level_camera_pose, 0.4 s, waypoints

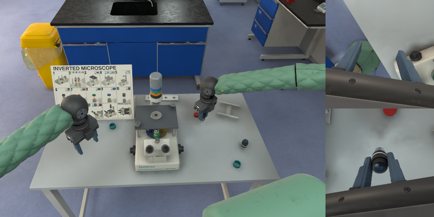R 223 858 807, 0 100 4, 79 -3 61, 29. L -285 746 537, -1 100 0, 61 0 80, 67. Camera 950, 1 71 71, 100 -2 0
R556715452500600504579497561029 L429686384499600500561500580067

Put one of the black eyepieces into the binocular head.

R542696426500597525550478584018
